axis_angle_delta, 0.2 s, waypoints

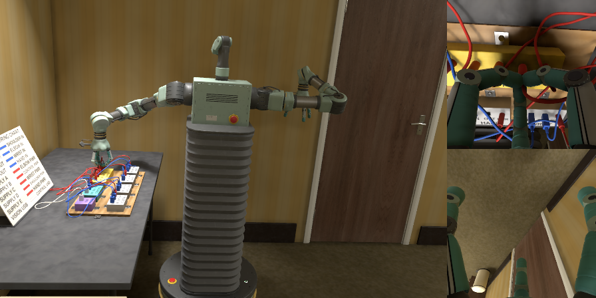R 232 -475 366, 0 0 -100, 100 0 0, 142, tips 0 -82 147, 71 41 147, -71 41 147. L 64 589 82, 1 0 -100, 84 55 0, 2, tips 0 10 133, 7 -3 130, -7 -7 134. Base. Camera -1734 145 719, 96 -10 -27, -8 -99 7

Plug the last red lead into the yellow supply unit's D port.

right position: 0.0 0.0 0.0; rotation: -1.00 -0.02 0.04 0.1
left position: -0.1 0.2 -0.6; rotation: 0.80 0.56 0.19 0.3; gripper: 0.0; thumb: 0.0 -1.1 -0.7; index: -1.0 0.4 -0.8; middle: 1.6 1.2 -1.3
base: 0.0 0.0 0.0
